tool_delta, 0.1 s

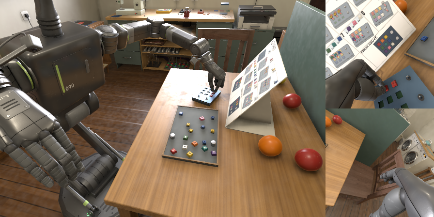R -208 271 228, 0 100 0, 87 0 -50, 96, tips 15 -12 123, 21 106 124, 4 106 125, -13 107 122, -28 104 102. L 245 514 837, 0 100 0, -83 0 56, 0, tips 15 -40 125, 17 -54 126, 6 -44 75, -10 -40 66, -21 -39 59. Camera 560, -2 60 80, 100 4 0

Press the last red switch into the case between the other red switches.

R500500500 L499500509t500498499i500504499m500500498r500499498l500500499
